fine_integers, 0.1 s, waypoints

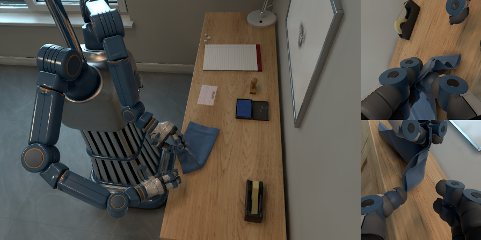R 430 -392 857, 68 71 -21, 64 -42 65, 36, tips 0 -30 116, 15 28 117, -15 29 117. L 449 -294 905, 81 -31 -50, -58 -39 -71, 0, tips 0 7 115, 17 -7 119, -17 -7 119. Camera 632 -872 1811, -17 60 -78, 98 17 -9
42985,-39231,85698,-17314,-16655,-19423,3609,0,-3009,11598,1541,2846,11710,-1523,2875,11707,44891,-29368,90456,-19660,15275,-13755,0,0,734,11464,1731,-668,11902,-1694,-656,11858

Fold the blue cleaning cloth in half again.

42696,-38517,85254,-18196,-14653,-19785,3604,0,-3017,11594,1542,2858,11705,-1523,2888,11703,44903,-29336,90450,-19659,15273,-13747,0,0,-122,10886,1548,-16,11576,-1531,39,11471
